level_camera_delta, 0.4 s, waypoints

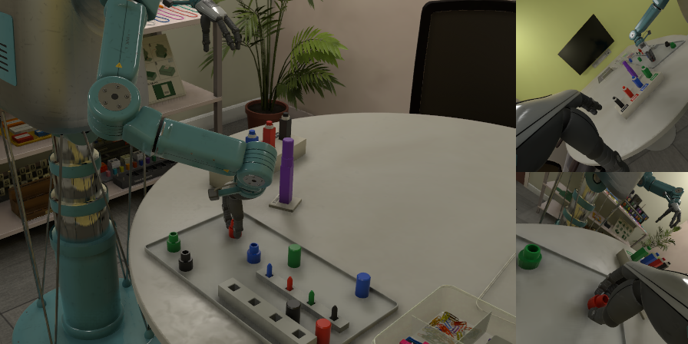R -35 722 1174, 0 100 0, -29 0 96, 23, tips 15 27 125, 21 65 126, 4 64 126. L -97 513 1802, 19 97 -17, -71 26 66, 96, tips 15 12 123, 21 -106 124, 4 -106 125. Base. Camera 747, 1 45 89, 100 -2 0

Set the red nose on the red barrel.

R500492500499499499483t501514496i499491497m500496498 B500500500
